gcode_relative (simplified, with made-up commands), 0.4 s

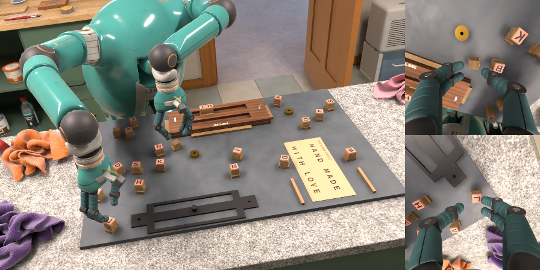R 620 -453 937, -2 1 -100, 41 -91 -2, 30, tips 0 -24 145, 12 23 147, -12 23 147. L 481 -163 931, 1 0 -100, -17 -98 0, 31, tips 0 25 146, 12 -23 147, -12 -23 147. Base. Camera 1300 -627 1605, -66 45 -60, 61 79 -9

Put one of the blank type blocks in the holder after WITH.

T1 G91 G1 X0.7 Y-1.7 Z-3.4 A0.0 B-0.3 C-0.3 S30.2
T2 G91 G1 X-0.3 Y0.1 Z-0.3 A0.2 B0.2 C0.0 S30.9
